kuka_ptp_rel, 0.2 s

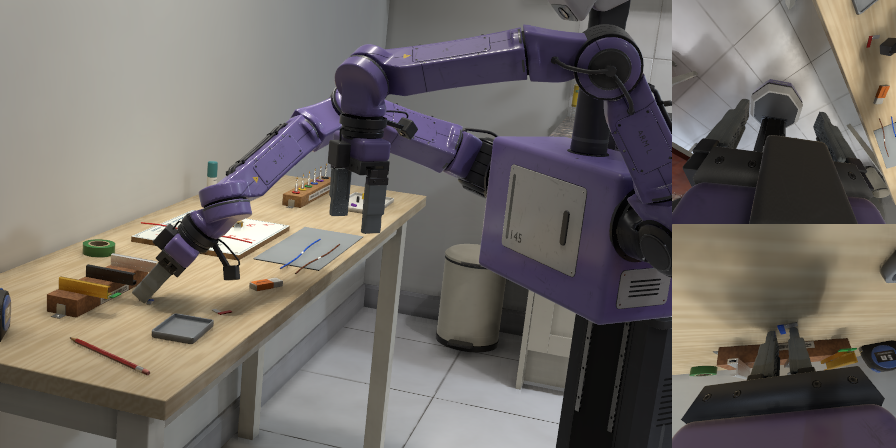R joints 114 22 39 70 70 58 -112, 723 -279 818, 53 -31 -79, 51 86 0, 18. L joints 154 -7 34 79 18 -90 63, 489 4 1011, 0 0 -100, 0 -100 0, 94. Torso joints 611. Camera 1177 1253 1353, -45 -86 -24, -89 45 8

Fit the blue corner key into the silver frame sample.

R: GRIP(5.8)
